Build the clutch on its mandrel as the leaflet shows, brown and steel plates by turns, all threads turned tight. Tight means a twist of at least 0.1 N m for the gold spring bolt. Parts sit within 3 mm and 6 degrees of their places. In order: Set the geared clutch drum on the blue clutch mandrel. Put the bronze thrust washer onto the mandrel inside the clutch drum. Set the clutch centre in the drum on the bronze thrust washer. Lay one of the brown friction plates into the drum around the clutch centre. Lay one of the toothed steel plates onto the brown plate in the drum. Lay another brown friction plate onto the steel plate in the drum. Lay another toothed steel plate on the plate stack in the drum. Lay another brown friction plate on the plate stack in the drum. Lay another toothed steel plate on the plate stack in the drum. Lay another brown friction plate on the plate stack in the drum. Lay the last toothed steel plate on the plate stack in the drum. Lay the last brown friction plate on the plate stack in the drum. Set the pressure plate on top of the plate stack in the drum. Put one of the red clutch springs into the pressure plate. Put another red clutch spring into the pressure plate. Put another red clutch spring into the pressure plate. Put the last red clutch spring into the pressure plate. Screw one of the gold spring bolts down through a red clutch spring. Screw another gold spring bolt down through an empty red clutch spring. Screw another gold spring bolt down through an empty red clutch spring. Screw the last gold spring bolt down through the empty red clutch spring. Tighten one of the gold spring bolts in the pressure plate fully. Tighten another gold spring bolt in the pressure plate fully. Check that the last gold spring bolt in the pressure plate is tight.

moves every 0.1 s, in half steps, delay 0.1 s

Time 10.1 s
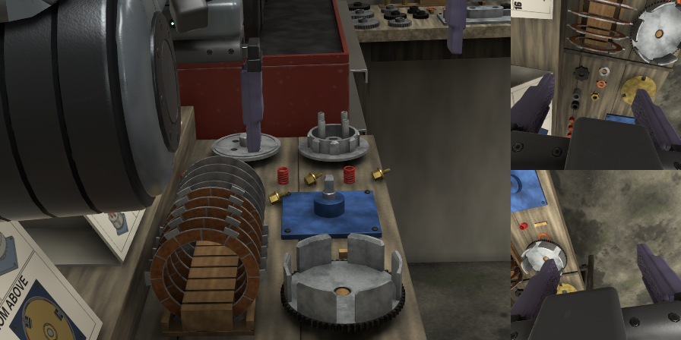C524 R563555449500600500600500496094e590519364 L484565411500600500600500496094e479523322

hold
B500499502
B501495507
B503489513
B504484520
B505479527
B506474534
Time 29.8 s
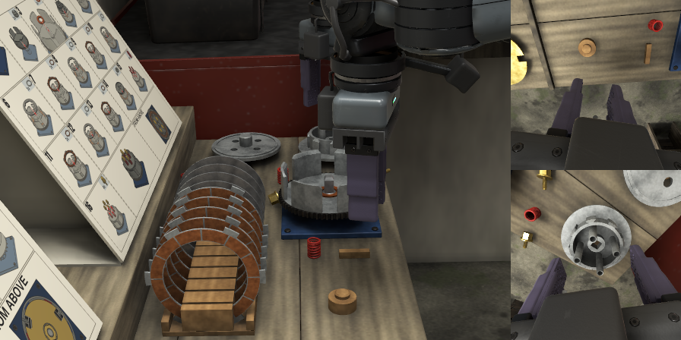C524 R525598528500600500432500574078e613524526 L524590427500600500530500595030e606524399

R499534502
R499532502
R500518500
hold
hold
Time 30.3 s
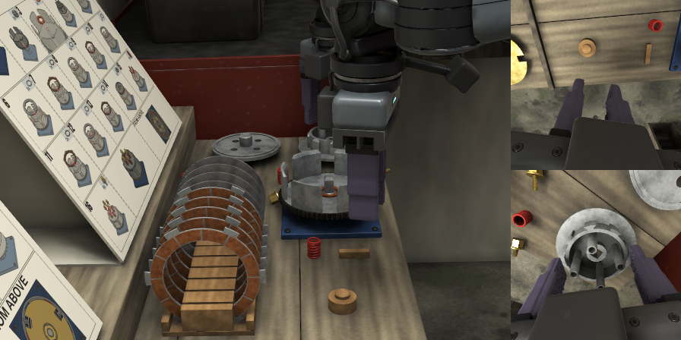C524 R525605528500600500432500574078e611524528 L524590427500600500530500595029e606524399

R500500500501500498493
hold
hold
hold
hold
R500500500499500502493
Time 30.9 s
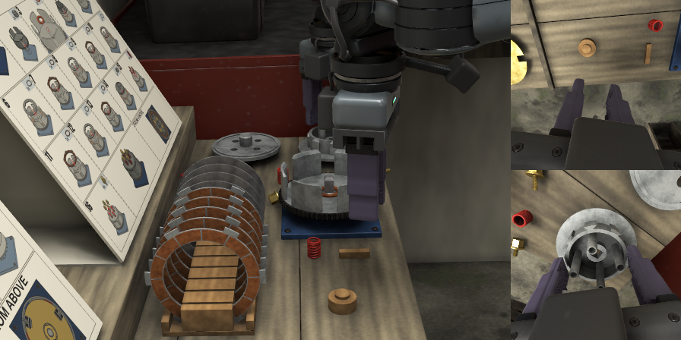C524 R525605528501600500432500574071e611524528 L524590427500600500530500595029e606524399

hold
R500500500500500500493
hold
R500500500500500500493
hold
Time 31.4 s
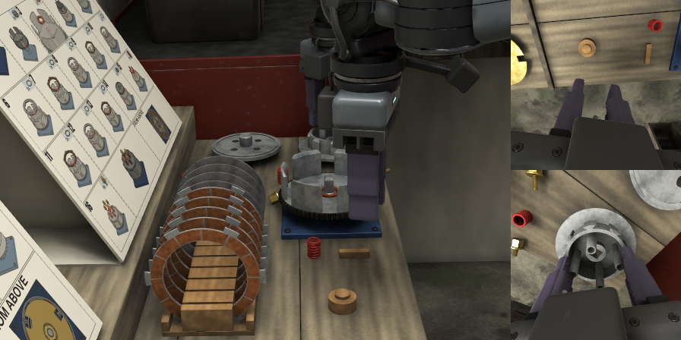C524 R525605528500600500432500574060e611524528 L524590427500600500530500595029e606524399

hold
R499494498500500500504
R498472487
R497448474
R493436454
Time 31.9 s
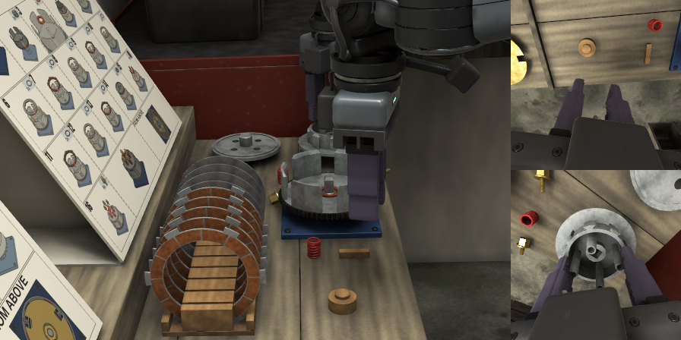C524 R525601526500600500432500574060e612524527 L524590427500600500530500595029e606524399

R492438435
R490448422
R491458418500502500500
R488472413
R486488406500502500500
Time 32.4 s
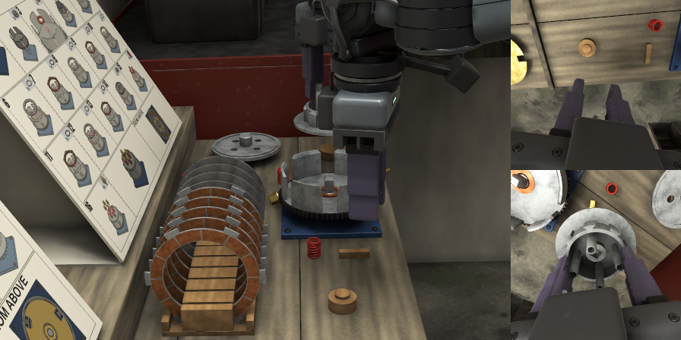C524 R523587507500600500433500574060e612524521 L524590427500600500530500595029e606524399

R486500404
R488506405500502500500
R489510409
R488510419
R493506452
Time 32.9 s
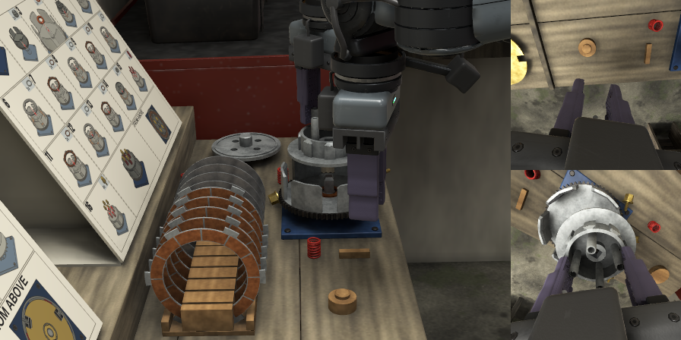C524 R519588481500600501434499575060e603523516 L524590427500600500530500595029e606524399

hold
hold
R500498500
hold
hold
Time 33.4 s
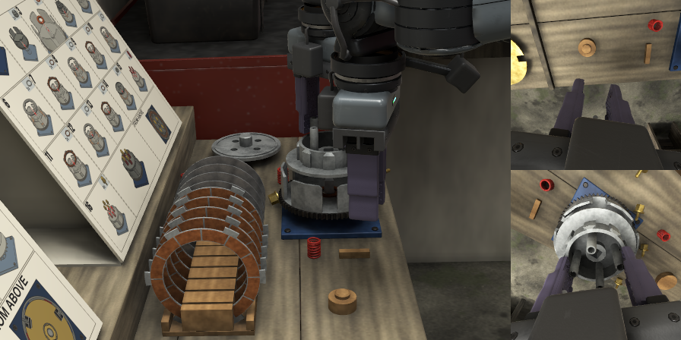C524 R519589477500600500434500575060e601522514 L524590427500600500530500595029e606524399

R499512502
R499524502498502499500
R502524501
R502522501500500500500
R500522500
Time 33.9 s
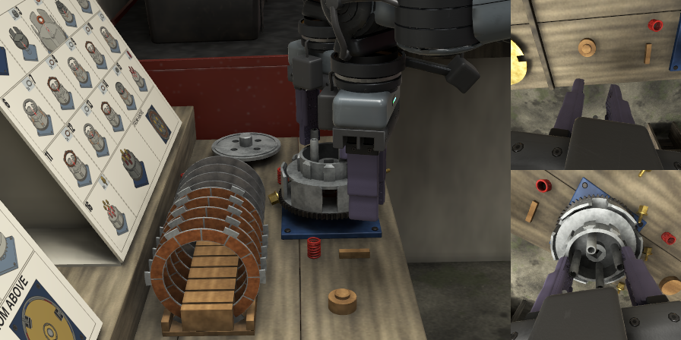C524 R519594477500600500435500576060e600522514 L524590427500600500530500595029e606524399

R498520499
R500520500
R500520500500500500512
R500512500
hold
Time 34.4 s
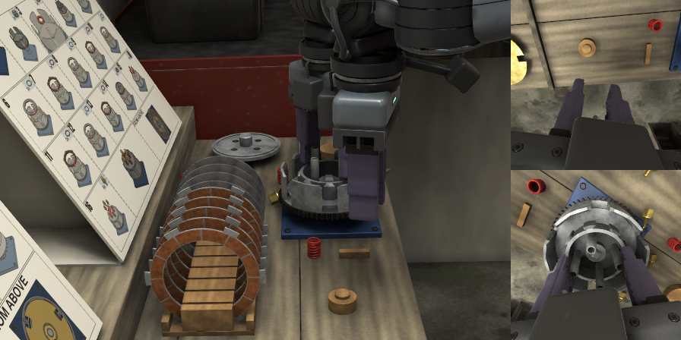C524 R519600478500600500435500576060e599521514 L524590427500600500530500595029e606524399

hold
R500500500
hold
hold
hold
R503476505498500501500
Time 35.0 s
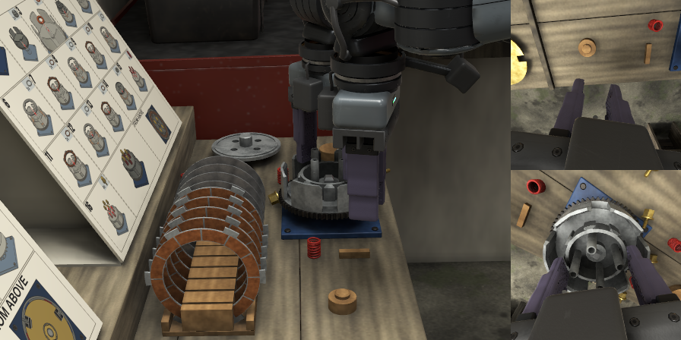C524 R519600478500600500435500576072e598521514 L524590427500600500530500595029e606524399

R509452511494498505507
R519450522491496510500
R528458533488494513515
R536466546482492518500
R539470551482490520500
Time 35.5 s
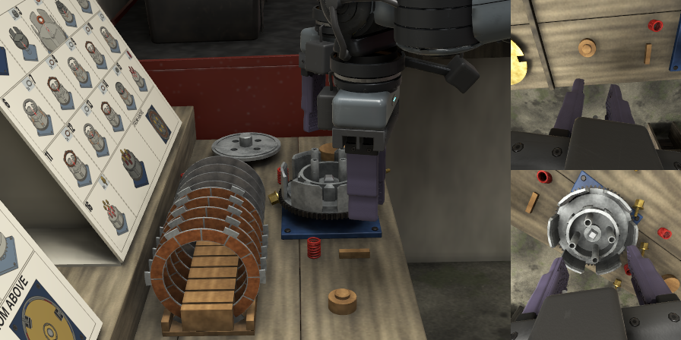C524 R523589482494600493432501574076e611524516 L524590427500600500530500595029e606524399

R527484535488494513500
R509496513e515500505
Re490502520
R499500502502500501507 Le493500496
R514490517494496507500e521500498
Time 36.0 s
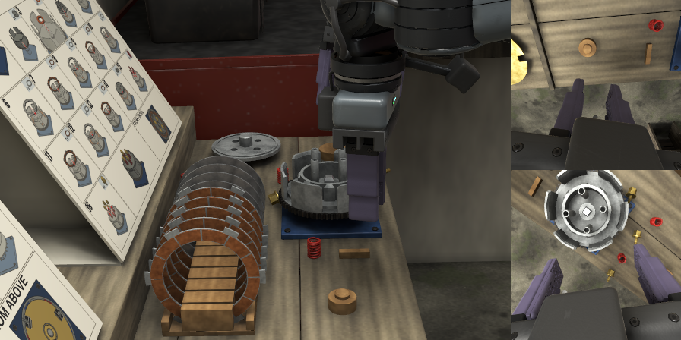C524 R528585489484597483429501571087e623525517 L524590427500600500530500595029e606524399

R531476536483492516500e553494470
R532480539485494514500
R516494517
hold
hold
